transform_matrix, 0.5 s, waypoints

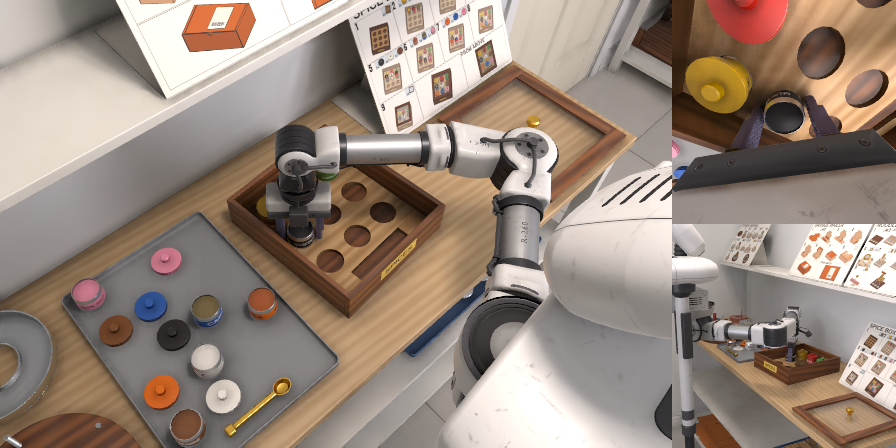R 686 -75 34, 0 1 -100, -71 -71 -1, 58. Base. Camera 205 351 967, 39 -42 -82, -73 -68 1
matrix: 0.708 -0.706 -0.002 0.686 -0.706 -0.708 0.013 -0.075 -0.011 -0.008 -1.000 0.034; gripper: 0.058
base: 0.000 0.000 0.000

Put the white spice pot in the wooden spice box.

matrix: 0.708 -0.706 -0.002 0.684 -0.706 -0.708 0.014 -0.066 -0.011 -0.008 -1.000 0.088
